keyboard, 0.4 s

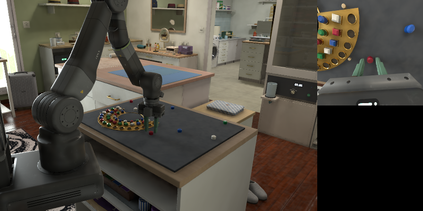R -25 498 1090, 0 100 -1, 92 0 -39, 33. Base. Camera 533, 1 33 94, 100 -2 0

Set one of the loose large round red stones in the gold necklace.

> f5 w1 x33
